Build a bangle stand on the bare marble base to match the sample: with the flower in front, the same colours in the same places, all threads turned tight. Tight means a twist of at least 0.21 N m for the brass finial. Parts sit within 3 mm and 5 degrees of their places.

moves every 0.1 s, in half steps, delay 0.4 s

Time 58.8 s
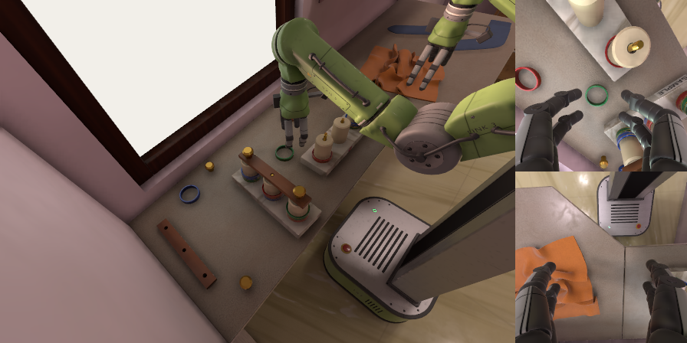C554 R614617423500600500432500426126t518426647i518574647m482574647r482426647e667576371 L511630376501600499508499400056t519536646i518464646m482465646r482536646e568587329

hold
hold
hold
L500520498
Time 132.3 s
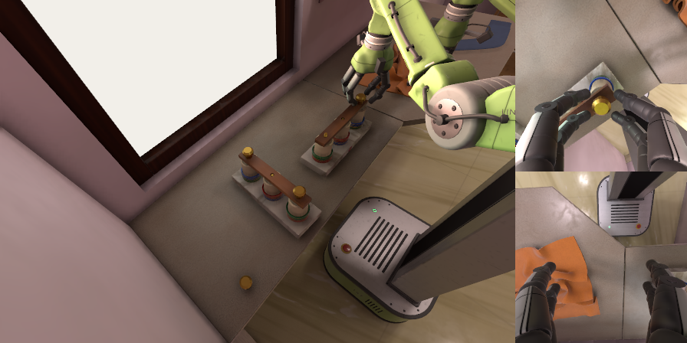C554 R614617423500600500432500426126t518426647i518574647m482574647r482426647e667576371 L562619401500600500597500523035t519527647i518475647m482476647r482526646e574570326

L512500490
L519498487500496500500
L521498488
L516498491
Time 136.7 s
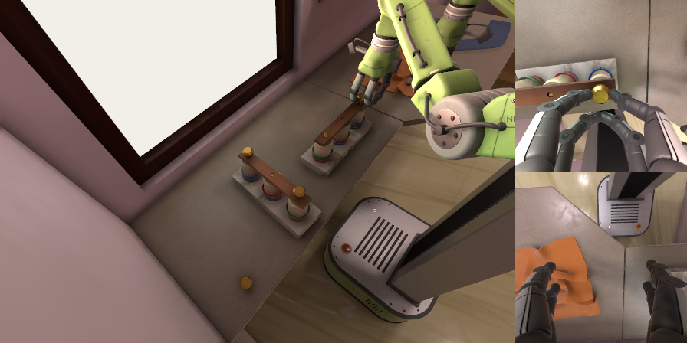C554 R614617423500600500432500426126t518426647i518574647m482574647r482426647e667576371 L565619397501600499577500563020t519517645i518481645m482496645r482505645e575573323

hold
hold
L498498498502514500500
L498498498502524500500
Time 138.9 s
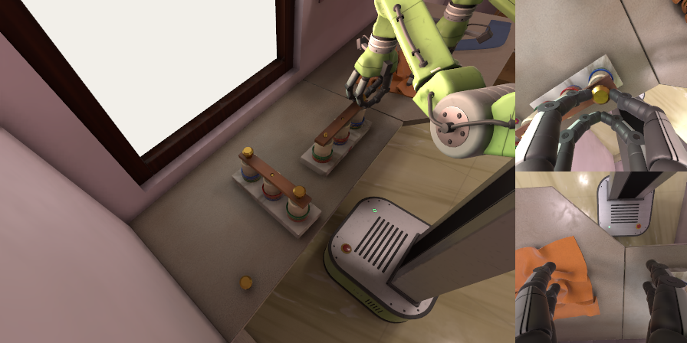C554 R614617423500600500432500426126t518426647i518574647m482574647r482426647e667576371 L563619396500600500597500523020t520517645i518481645m482496645r482505645e575570322

Lt499474487i501536480m500534476r500466476
Lt500491497i501514496m500513494r500487494
Lt500501500i500500501m500500501r500500501
L501498496t500501500i500499500m500499500r500501500
Lt500501499i500499499m500499499r500501499
Lt500501500i500499499m500499499r500501499
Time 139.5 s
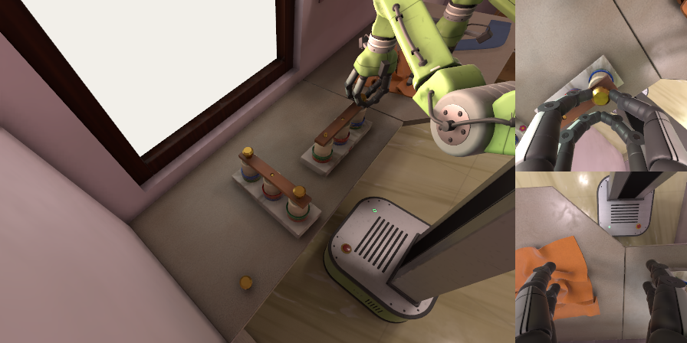C554 R614618423500600500432500426126t518426647i518574647m482574647r482426647e667576371 L563619397500600499599500515020t519517645i518481645m482495645r482505645e575570322

Lt500505500i500495500m500493500r500507500
Lt499510501i500491501m500485501r500515501
Lt499508501m500484501r500516501
Lt499503501i500496501m500487501
L500494500t500497500i500503500m500500501r500500501
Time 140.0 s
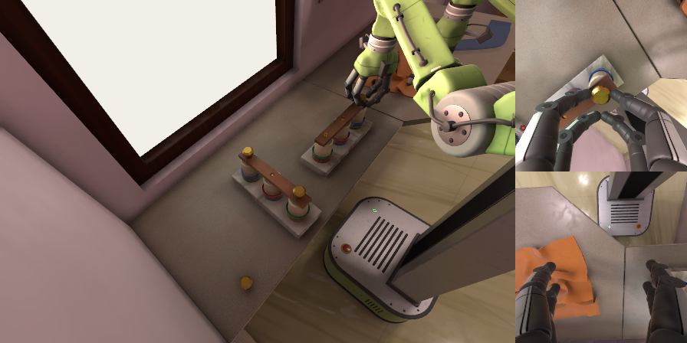C554 R614617423500600500432500426126t518426647i518574647m482574647r482426647e667576371 L563619396500600500599500515026t519520646i518478646m482493645r482507645e575570322

L500468500t500491500i500510500m500504500e499498506
L494438497t500495500i500511500e498492510
L471426494500492500500t500495500i500505500e497484514
L441434487500480500500t500499500m500502500r500498500e497478516
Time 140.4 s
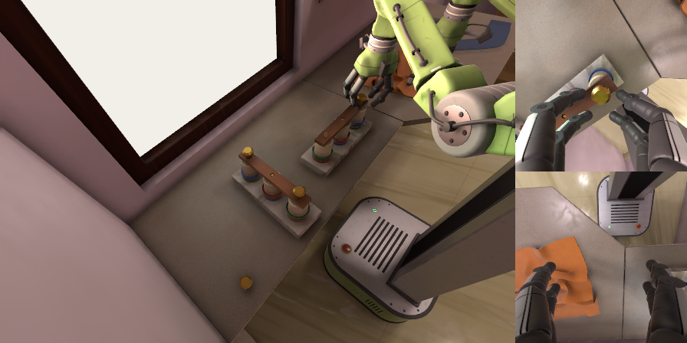C554 R614617423500600500432500426126t518426647i518574647m482574647r482426647e667576371 L563619396500600500599500515042t519529647i518471647m482478646r482522646e575570322

L412458481500462500500t500494498i500507497m500509497r500491497
L392484477498446500500t500498500i500502500m500501500r500499500
L385498475498438502500t500496499i500506498m500505498r500494498
L383500475498436502500t500492498i500511497m500510497r500490496
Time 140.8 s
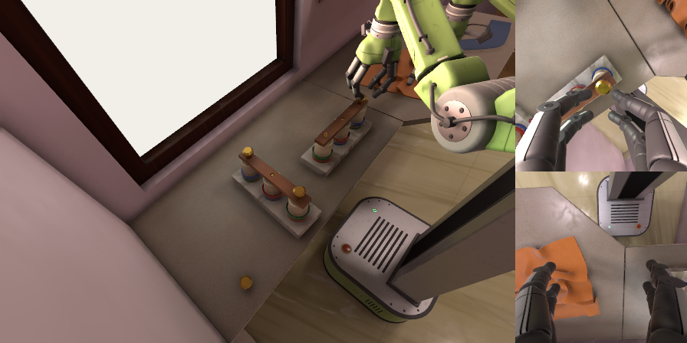C554 R614617423500600500432500426126t518426647i518574647m482574647r482426647e667576371 L560609396500600500599500516026t519522647i518480647m482481647r482519647e575568323

L383500475500434502500t500500501i500499501m500497501r500503501
L385500474500434502500t500502501m500494502
L385500472500436502500r500509503
L389498464500440502500
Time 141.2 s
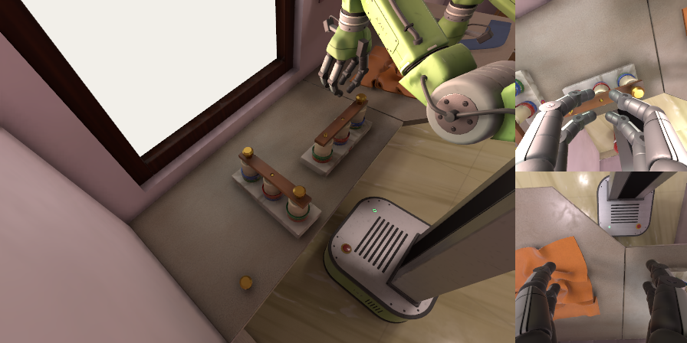C554 R614617423500600500432500426126t518426647i518574647m482574647r482426647e667576371 L540603392501600500588499548019t519518646i518483646m482485646r482515646e573566327

L401498444499444504500
L415498422499448504500
L429496407500446502500
L440494399500442502500
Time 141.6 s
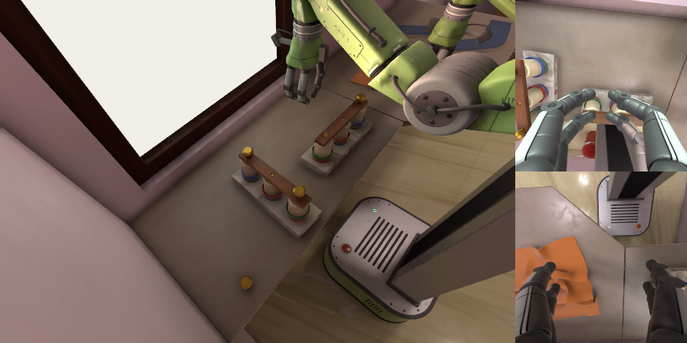C554 R614617423500600500432500426126t518426647i518574647m482574647r482426647e667576371 L516604387502600500557499582018t519517646i518483646m482484646r482516647e565566334

L447494394498442502500
L454498391498442502500
L461502388498446502500
L467510386498446502500
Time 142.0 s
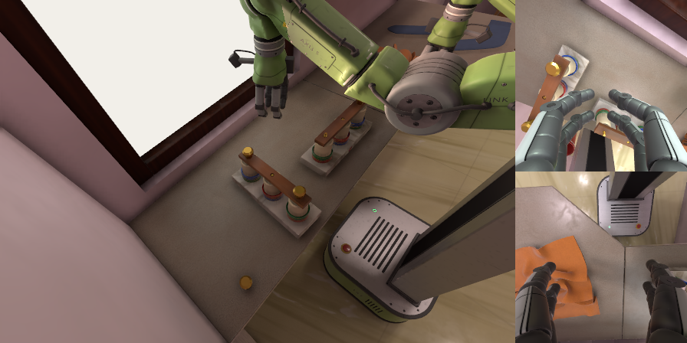C554 R614618423500600500432500426126t518426647i518574647m482574647r482426647e667576371 L498603373501600501521499598019t519518646i518482647m482482647r482518647e559567334

Re500502500 L476518385498446502500e501506476
L483526387498444502500e505510476
L491534388498442500500e507512477
L495540389498442500500e504514478
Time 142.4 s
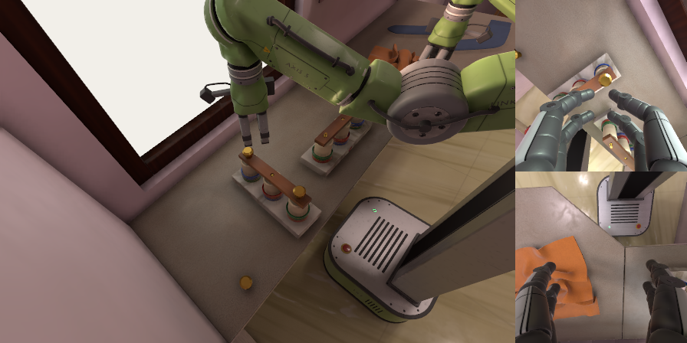C554 R614617423500600500432500426126t518426647i518574647m482574647r482426647e667576371 L488603350501600501481499598019t519518646i518482647m482482647r482518647e556567329

L497540389498440502500e500516478
Re502492500 L497540389498440502500e494524478
L495540389498440502500
L495540391498440500500
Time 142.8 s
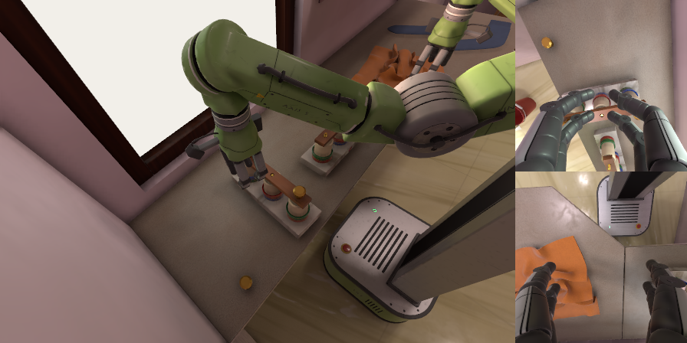C554 R614617423500600500432500427126t518426647i518574647m482574647r482426647e667576371 L483608327501600501444500583019t519518646i518482647m482482647r482518647e556569324

L496546393498444500500
L497550402498452502500
L497558430498470502500
L499560461
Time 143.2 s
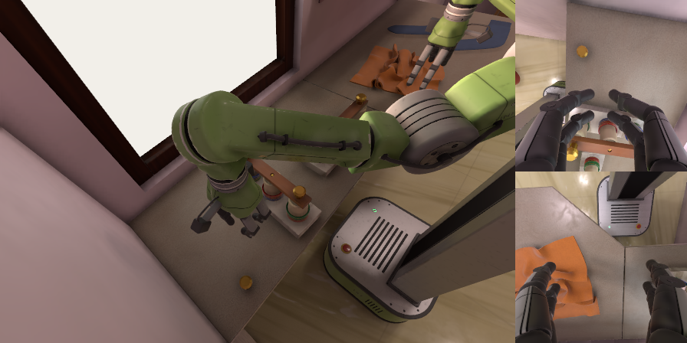C554 R614617423500600500432500426126t518426647i518574647m482574647r482426647e667575371 L482617304500600501415500552019t519518646i518482647m482482647r482518647e555573319

L501540486
L501516496
hold
hold
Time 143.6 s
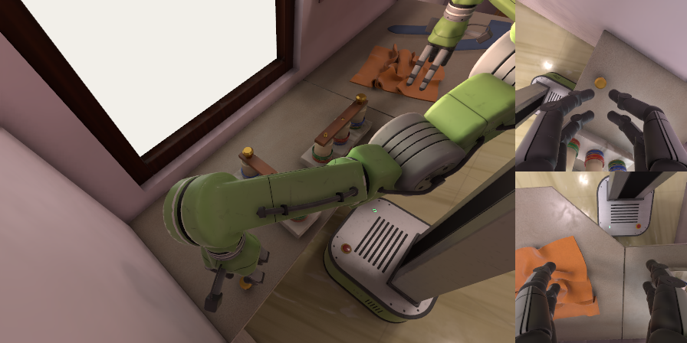C554 R614617423500600500432500426126t518426647i518574647m482574647r482426647e667575371 L481627285501600501402500522019t519518646i518482647m482482647r482518647e551578313

L502498502
hold
hold
L502498502
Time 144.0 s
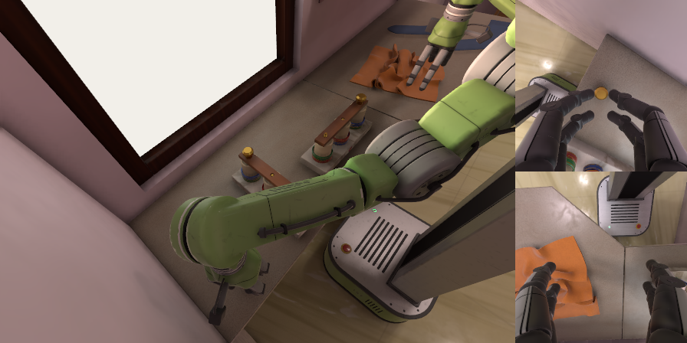C554 R614617423500600500432500426126t518426647i518574647m482574647r482426647e667575371 L481633283500600500402500521019t519518646i518482647m482482647r482518647e551580313

hold
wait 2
L502518502
L502536502
L502548502
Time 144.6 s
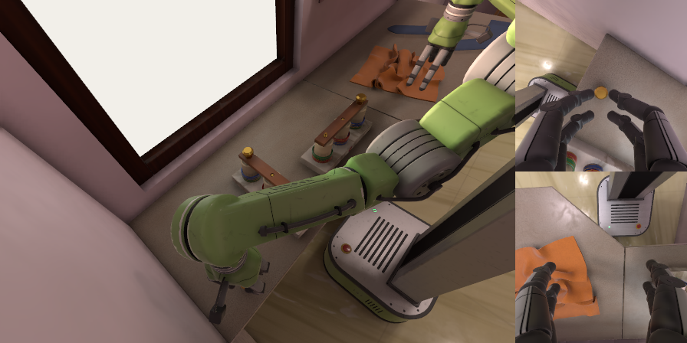C554 R614617423500600500432500426126t518426647i518574647m482574647r482426647e667575371 L481633283500600500402500521019t519518646i518482647m482482647r482518647e551580313

L502548502500500502500
L502542502
L502532502t500497500i500503500m500503500r500497500
L502520500t500495500i500505500m500505500r500494500
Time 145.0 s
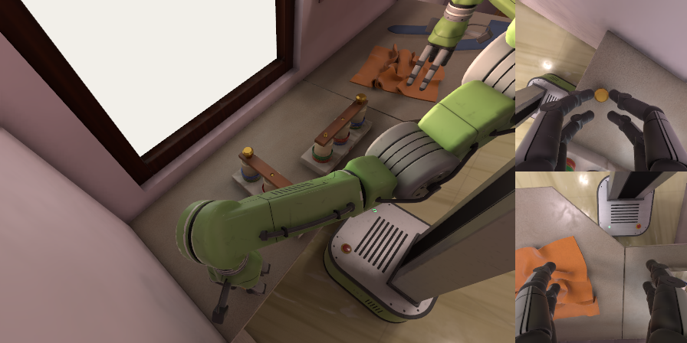C554 R614617423500600500432500426126t518426647i518574647m482574647r482426647e667575371 L481638283501600500402500521019t519518646i518482647m482482647r482518647e551581313

Li500505500
Lt500495500i500505500m500505500r500494500
Lt500495500i500505500m500505500r500494500
Lt500495500i500505500m500505500r500494500
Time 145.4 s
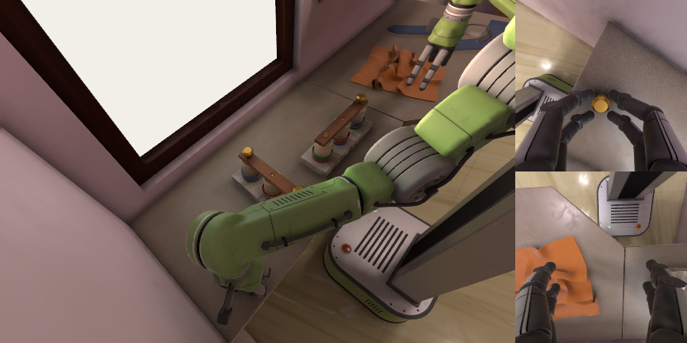C554 R614617423500600500432500426126t518426647i518574647m482574647r482426647e667575371 L481646284500600500402500521017t519517646i518483647m482483647r482517647e552584314

Lt500495500i500505500m500505500r500494500
L502496502t499500500i500501500m500505500r500499500
L502474513t500494497i500511495m500510496r500489495
L505450527500494500500t500480489i500529482m500528483r500471482
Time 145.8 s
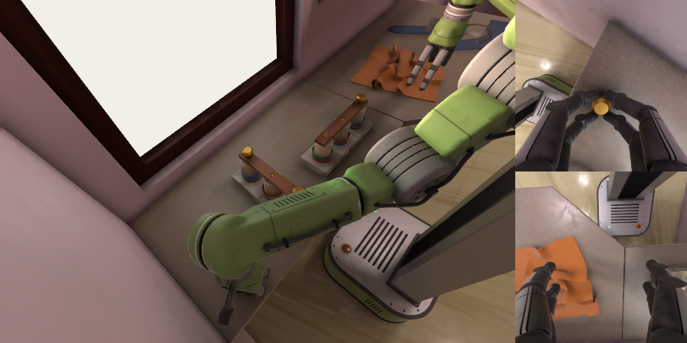C554 R614617423500600500432500426126t518426647i518574647m482574647r482426647e667575371 L481647283500600500402500521005t519511647i518489647m482489647r482510647e552585314

L509440557500468500500t500469479i500543467m500540468r500457466
L513446582500442500500t500468477i500543464m500543463r500455462
L514450596500426500500t499470478
L515452601502422498500t499471479i500542466m500541466r500457464
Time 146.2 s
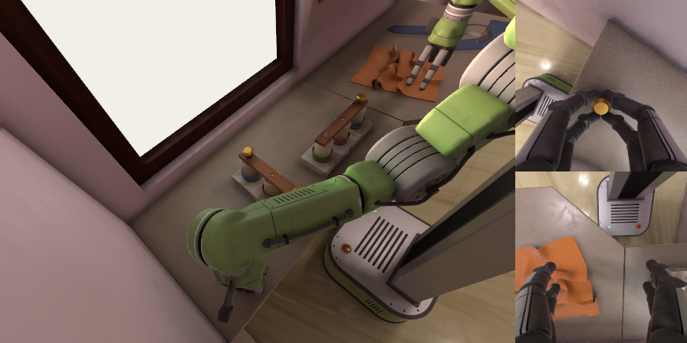C554 R614617423500600500432500426126t518426647i518574647m482574647r482426647e667575371 L481643285499600500402499521000t519508646i518492646m482493647r482507647e552584314

L515452601502422498500
L513452598502422498500
L513452598502422498500
L515452601502422498500e501484516
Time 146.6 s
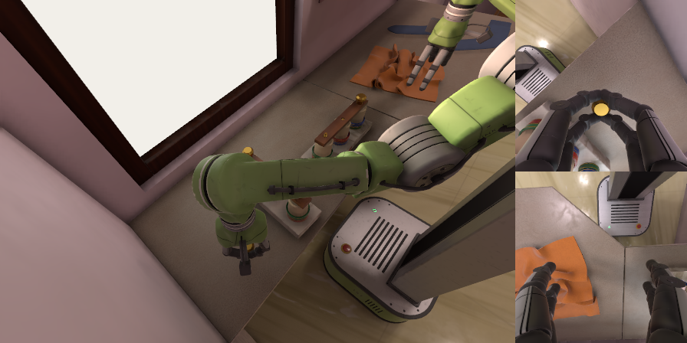C554 R614617423500600500432500426126t518426647i518574647m482574647r482426647e667575371 L483632301499600499402499480000t519504644i518495644m482495645r482504645e557584319

L515452601502422498500
L517454601502424498500
L521460602502426500500
L525466603502430500500
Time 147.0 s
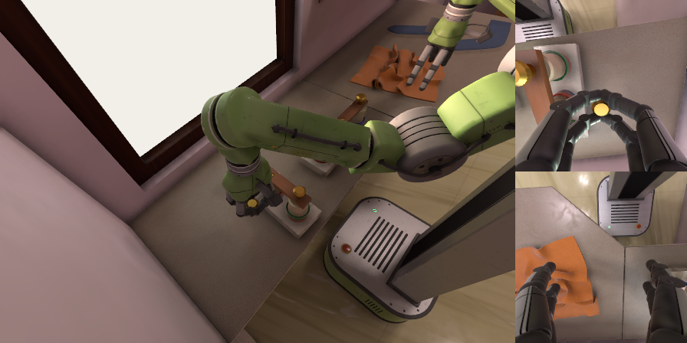C554 R614617423500600500432500426126t518426647i518574647m482574647r482426647e667575371 L486623322499600499427499431000t519504644i518495644m482495645r482504645e560583323

L533474602502432498500
L539482601502430498500
L548494599502428498500
L553502596502426498500
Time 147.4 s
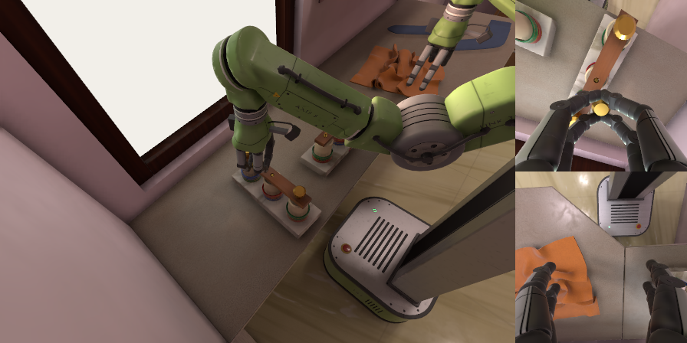C554 R614617423500600500432500426126t518426647i518574647m482574647r482426647e668575371 L490614343499600499473499404000t519504644i518495644m482495645r482504645e560580326

L560504589502424498500
L566504578502422500500
L578504552502422500500
L590502522502424498500
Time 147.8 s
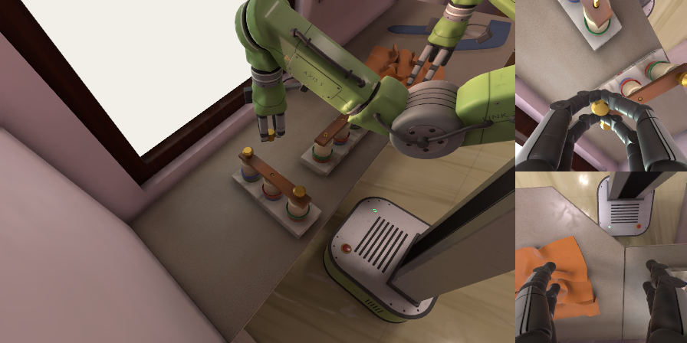C554 R614617423500600500432500426126t518426647i518574647m482574647r482426647e668575371 L499611363500600499522499402000t519504644i518495644m482495645r482504645e562576330

L594502488502424498500
L592502465502424498500
L579504460500434498500
L561504467500446498500
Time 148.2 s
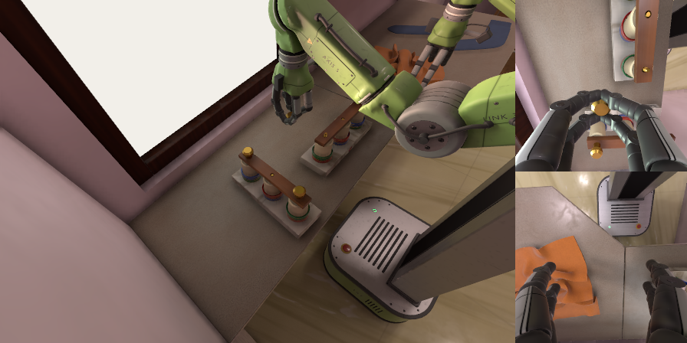C554 R614618423500600500432500426126t518426647i518574647m482574647r482426647e668575371 L513612377499600499570500428000t519504644i518495644m482495645r482504645e566577331

L534504480500468498500
hold
hold
hold
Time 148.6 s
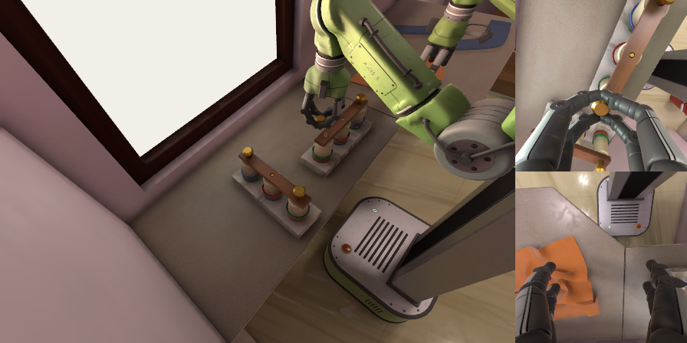C554 R614617423500600500432500426126t518426647i518574647m482574647r482426647e667575371 L530612371500600500595500470000t519504644i518495644m482495645r482504645e578578320

hold
hold
hold
L500500498
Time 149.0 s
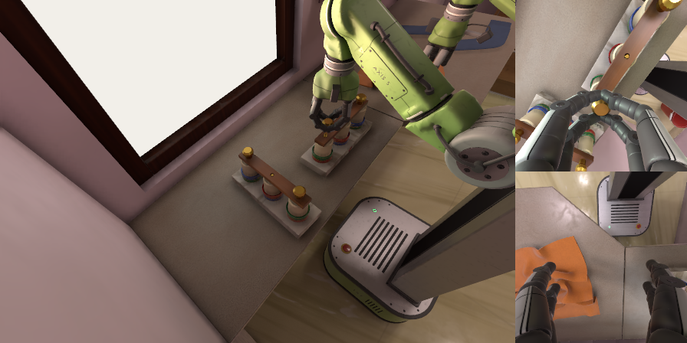C554 R614617423500600500432500426126t518426647i518574647m482574647r482426647e667575371 L533613369500600501598500479000t519504644i518495644m482495645r482504645e581578316

L500500498
hold
hold
L500510500
L500520502498500502500
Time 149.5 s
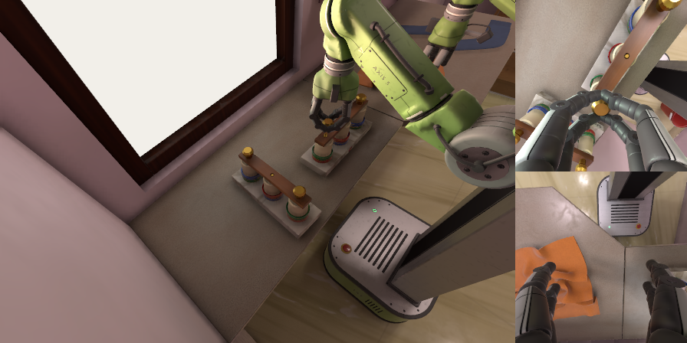C554 R614617423500600500432500426126t518426647i518574647m482574647r482426647e667575371 L533613369500600500598500479000t519504644i518495644m482495645r482504645e581578316

L500522500e503510496
L502518500e503504494
L502516500e505504495
L500514500
L500508500
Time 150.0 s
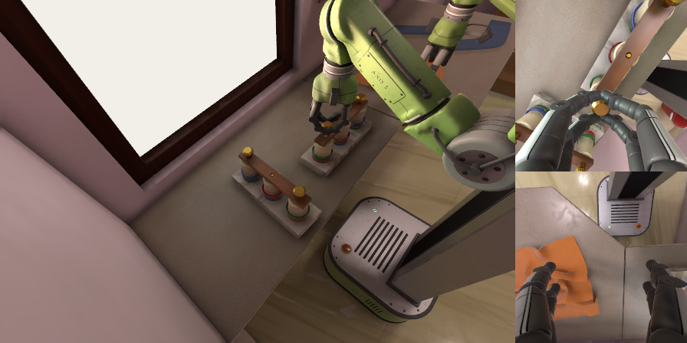C554 R614617423500600500432500426126t518426647i518574647m482574647r482426647e667575371 L533615369500600499598500479000t519504644i518495644m482495645r482504645e581580316

hold
hold
L500500500500544500500
L500502500500588500500
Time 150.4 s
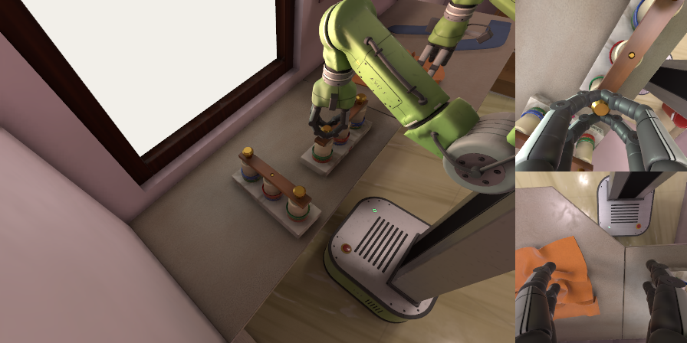C554 R614617423500600500432500426126t518426647i518574647m482574647r482426647e667575371 L533619369500600499598500479000t519504644i518495644m482495645r482504645e582581316

L500502500500608500500
L500500500500608500500
L500500500500610500500
L500500500500610500500
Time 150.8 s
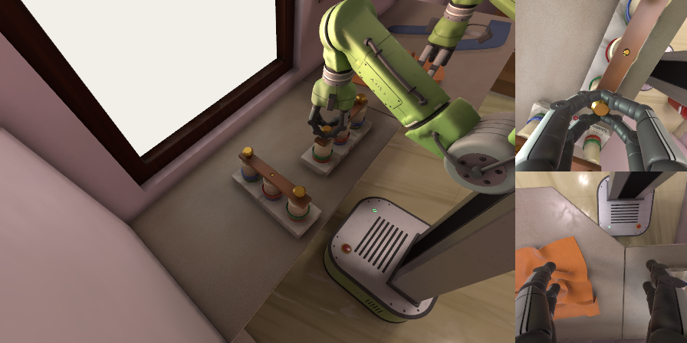C554 R614617423500600500432500426126t518426647i518574647m482574647r482426647e667575371 L533619369500600499592500460000t519504644i518495644m482495645r482504645e582581315

Re500502500 L500500500500610500500e505474495
L500500500500608500500
L500502500500608500500
L500500500500610500500e502496498
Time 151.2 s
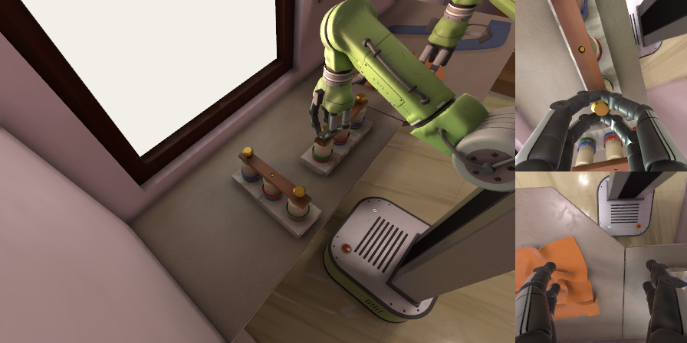C554 R614617423500600500432500426126t518426647i518574647m482574647r482426647e667575371 L533619369499600500536500407000t519504644i518495644m482495645r482504645e583577314

L500500498500610500500
L500502500500610500500e500504500
L500502500500610502500
L500500500500608502500e500502502
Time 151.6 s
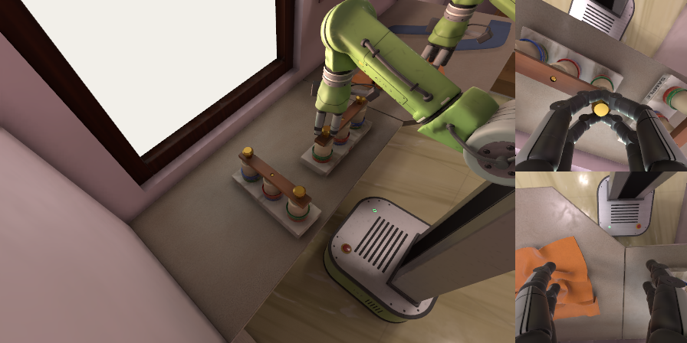C554 R614617423500600500432500426126t518426647i518574647m482574647r482426647e667575371 L533619369500600500460500408000t519504644i518495644m482495645r482504645e584572314

Re500492500 L498500500498608500500e498504502
L498500500498610500500
L500502500500610500500e500498500
L500500500500610500500e500502500
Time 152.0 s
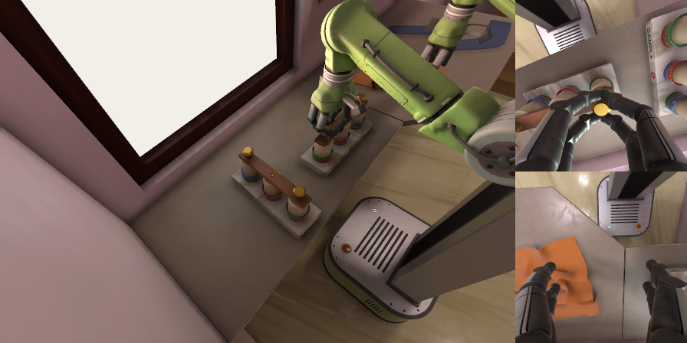C554 R614617423500600500432500426126t518426647i518574647m482574647r482426647e667576371 L533619369500600501407500464000t519504644i518495644m482495645r482504645e584572313

L498500500500610500500
L498502500500610500500
L500500500500608502500
L500500500500608502500
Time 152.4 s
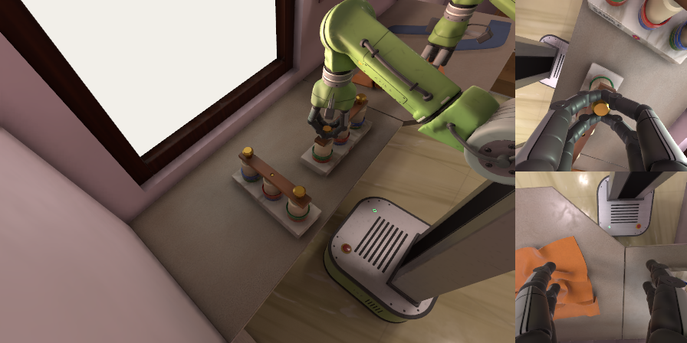C554 R614617423500600500432500426126t518426647i518574647m482574647r482426647e667575371 L533619369500600500408500540000t519504644i518495644m482495645r482504645e584572314

L498500500500610500500
L498500500500610500500
L500500500500610500500
L500502500500610500500t499471480i500541467r500458465
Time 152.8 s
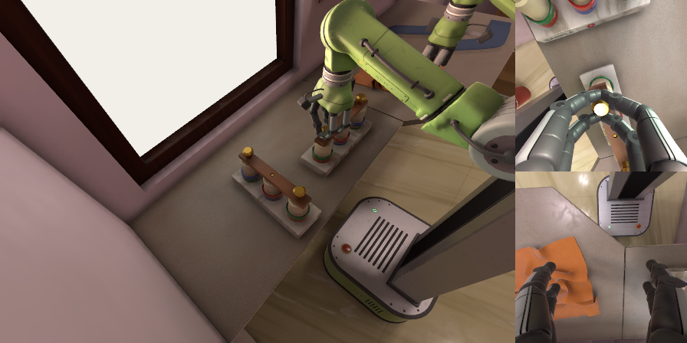C554 R614617423500600500432500426126t518426647i518574647m482574647r482426647e667575371 L533619369500600500463500593000t519504644i518495644m482495645r482504645e584570313

L500502500500610500500t499479487i500532478m500532478r500467477
L500502500500602500500t499496497i500510494m500510494r500490493
L500502500500566500500t499509502i500493501m500493501r500508501
L500502500500526500500t499510502i500491502m500491502r500510501
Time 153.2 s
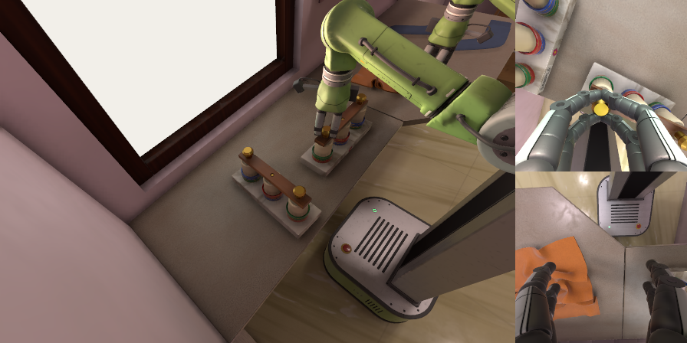C554 R614617423500600500432500426126t518426647i518574647m482574647r482426647e667575371 L533619369500600499540500592000t519504644i518495644m482495645r482504645e584566313

Li500490502m500491502r500509502
L500500500t500506502i500491503m500492502r500508502
L500498500500492500500t500501501m500497501r500504501e500512502
L500498500500456500500i500499500m500499500r500501500
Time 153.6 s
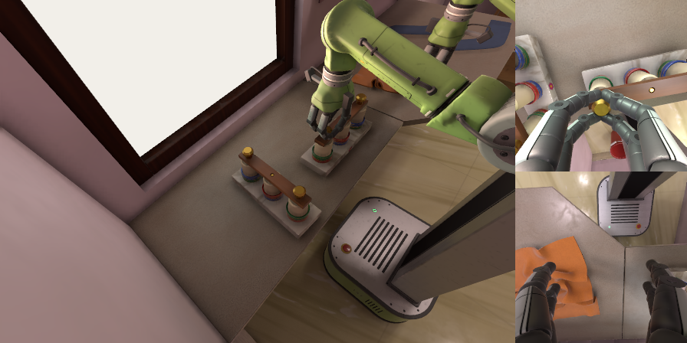C554 R614617423500600500432500426126t518426647i518574647m482574647r482426647e667575371 L533619369500600499584500554000t519508645i518493644m482493645r482507645e584565313

L500500500502418500500i500501500m500501500
L500500500500396500500r500499500
L500500500500392500500i500501500
L500498500500390500500
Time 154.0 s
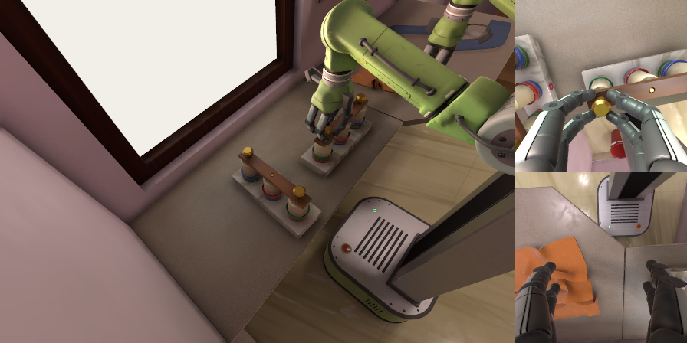C554 R614618423500600500432500426126t518426647i518574647m482574647r482426647e667575371 L533619369500600499581500558015t518515647i518484647m482485647r482516647e584566313

L500498500500390500500
L500500500500392500500
L500500500500392500500
L500500500500392500500
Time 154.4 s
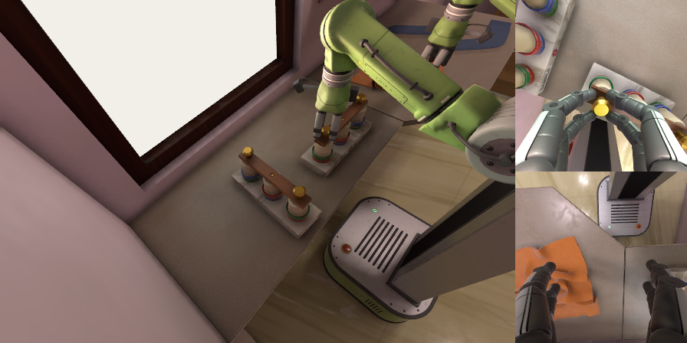C554 R614617423500600500432500426126t518426647i518574647m482574647r482426647e667575371 L533619369500600500522500598014t518515647i518485647m482485647r482515647e584571314

L500500500500392498500
L500500500500390498500
L500500500500390500500
L500500500500392500500e498506502
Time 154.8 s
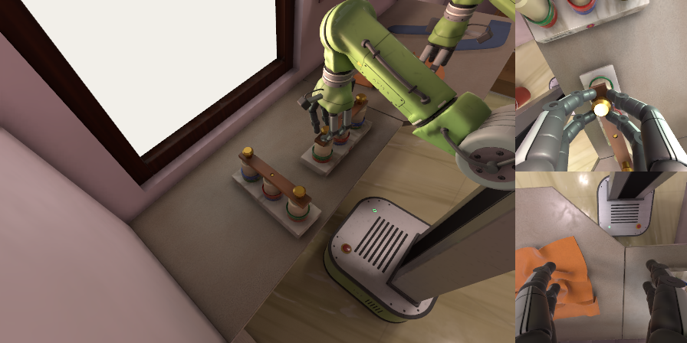C554 R614617423500600500432500426126t518426647i518574647m482574647r482426647e667575371 L533619369500600500446500584013t518515647i518485647m482486647r482515647e583576314

L500498500500392500500e500494500
L500498498500392500500
L502500500500390500500e500502500
L500500500500392498500e500498500
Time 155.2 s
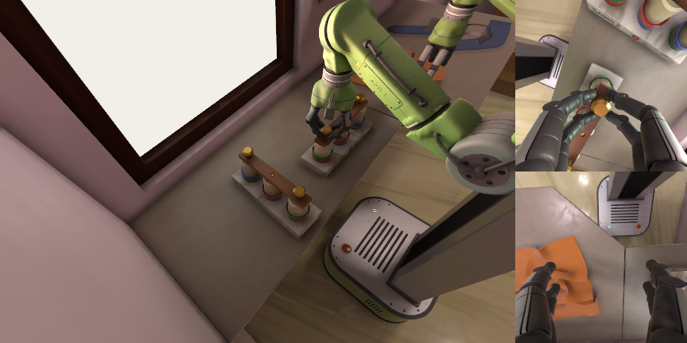C554 R614617423500600500432500426126t518426647i518574647m482574647r482426647e667575371 L533619369500600501402500521013t518515647i518485647m482486647r482515647e583580315

L500500500500392498500e500498500
L500500500500392500500e500504500
L500498500500390500500e500502500
L500498500500390500500e500498500
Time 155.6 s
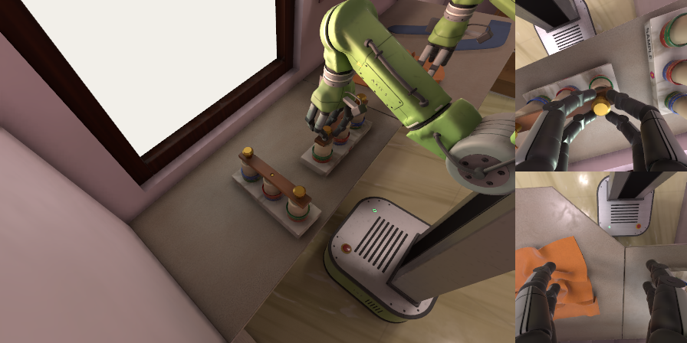C554 R614617423500600500432500426126t518426647i518574647m482574647r482426647e667575371 L533619369500600500416500446013t518515647i518485647m482486647r482515647e583581315

L500500500500390500500e500498498
L500500500500392500500e500500500
L500500500502392500500e500500500
L500498500502390500500e500500498
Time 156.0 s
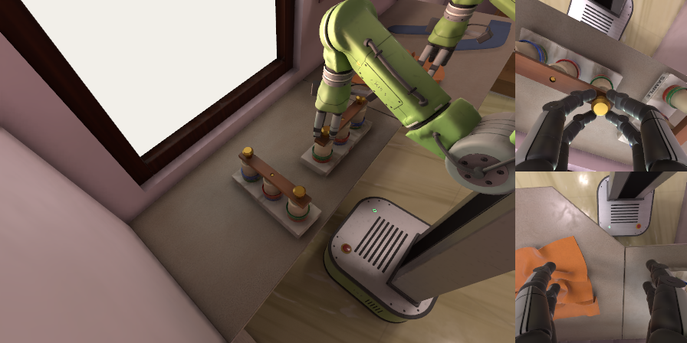C554 R614617423500600500432500426126t518426647i518574647m482574647r482426647e667575371 L533619369500600500478500402013t518515647i518485647m482486647r482515647e582581315

L500498500500390500500t500496500i500504500m500503500r500497500e500498500
L500498500500390500500t500494500i500506500m500505500r500495500
L500500500500398500500t500494500m500505500r500495500
L500500500500436500500t500493500i500506500m500506500r500494500
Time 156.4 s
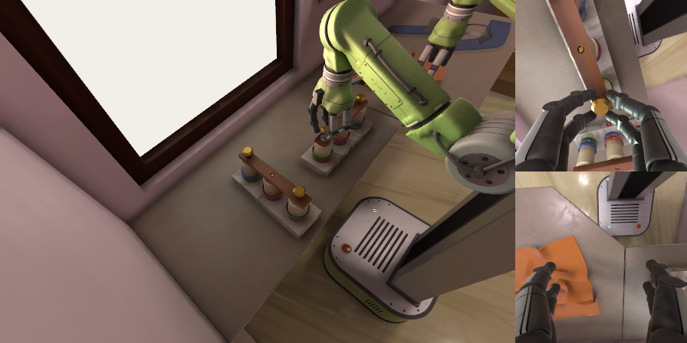C554 R614617423500600500432500426126t518426647i518574647m482574647r482426647e667575371 L533619369500600500553500415013t518515647i518485647m482486647r482515647e582580315

L500500500500474500500t500499499i500506500m500506500r500494500
Lm500506500r500494500
Lt500490496i500512495m500512495r500488495
Lt500476488i500530481m500529481r500470481
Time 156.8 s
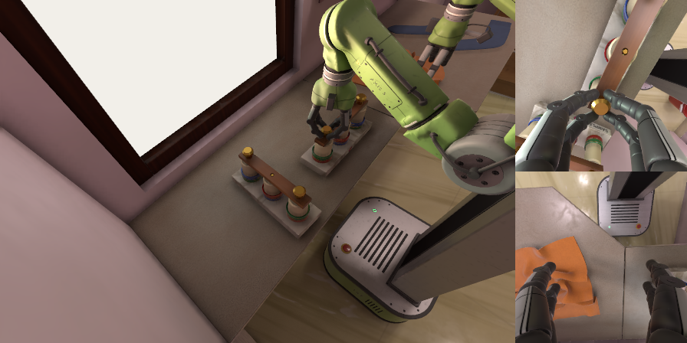C554 R614617423500600500432500426126t518426647i518574647m482574647r482426647e668575371 L533618369500600499596500473004t518510648i518490647m482490647r482511647e582582316

L500502500500508500500t500466478i500543465m500542465r500457465
L500500500500544500500t499466475i500545460m500544461r500456461
L500498498500582500500i500545461m500543463r500457463
L502498498500604500500t499471480i500542467m500539469r500460468
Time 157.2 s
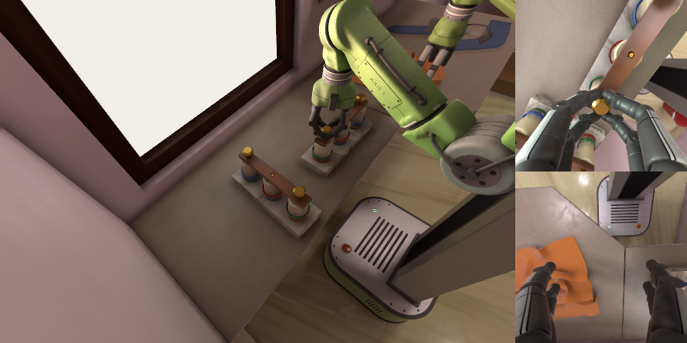C554 R614617423500600500432500426126t518426647i518574647m482574647r482426647e668575371 L533619369500600499597500478000t519507647i518493647m482494647r482507647e582582316

L502498500500608500500t499469477i500545462m500542464r500457464
L500498498500610500500
L500498498500608500500
L502498498500608500500
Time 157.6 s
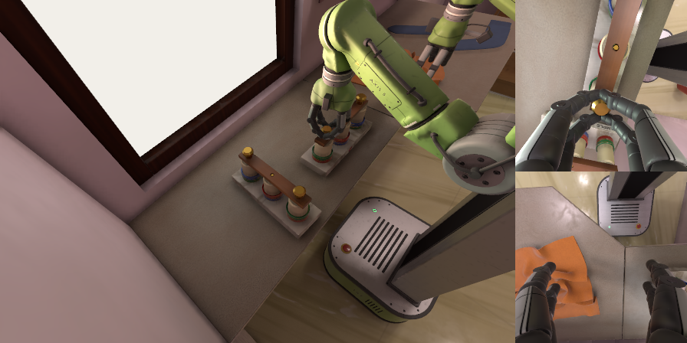C554 R614617423500600500432500426126t518426647i518574647m482574647r482426647e668575371 L533619369500600500582500443000t520503645i518494646m482496645r482505645e582581316

L502498498500608502500
L500498498500608502500
L500498498500610500500
L500498498500608500500
